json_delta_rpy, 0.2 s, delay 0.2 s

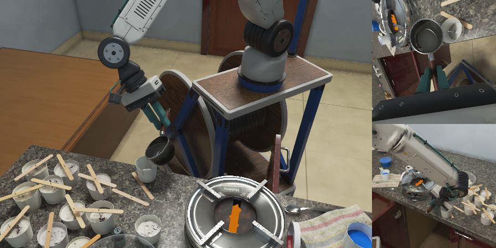R 389 -526 125, 49 31 -81, -56 -60 -57, 16. Camera 1007 -814 666, -67 40 -62, 50 86 0

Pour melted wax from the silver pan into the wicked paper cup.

{"arm": {"position": {"x": -1.9, "y": -1.7, "z": 0.0}, "rotation": {"roll": 2.2, "pitch": -1.7, "yaw": 0.0}, "grip": 0.00}}
